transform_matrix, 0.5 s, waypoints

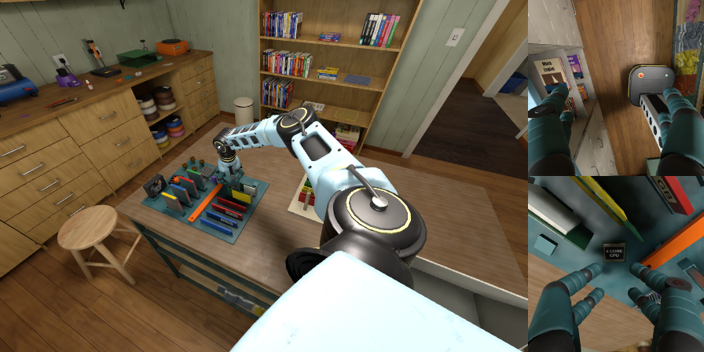R 568 -485 62, 18 -13 -98, 60 80 0, 32, tips 19 -24 131, 19 24 131, -19 24 131, -19 -24 131. L 300 358 231, 0 0 -100, 0 -100 0, 112, tips 19 66 131, 19 -66 131, -19 -66 131, -19 66 131. Base. Head -55 44. Camera 101 -67 660, 41 -59 -70, -82 -57 0
right matrix: -0.782 0.598 0.177 0.568 0.583 0.802 -0.132 -0.485 -0.221 0.000 -0.975 0.062; gripper: 0.032; thumb: 0.019 -0.024 0.131; index: 0.019 0.024 0.131; middle: -0.019 0.024 0.131; ring: -0.019 -0.024 0.131
left matrix: 1.000 0.000 0.002 0.300 0.000 -1.000 0.001 0.358 0.002 -0.001 -1.000 0.231; gripper: 0.112; thumb: 0.019 0.066 0.131; index: 0.019 -0.066 0.131; middle: -0.019 -0.066 0.131; ring: -0.019 0.066 0.131
base: 0.000 0.000 0.000
head: -0.958 0.769

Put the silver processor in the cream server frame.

right matrix: -0.781 0.597 0.183 0.566 0.582 0.802 -0.135 -0.486 -0.227 0.001 -0.974 0.031; index: 0.019 0.025 0.131
left matrix: 1.000 0.000 0.002 0.300 0.000 -1.000 0.001 0.357 0.002 -0.001 -1.000 0.232
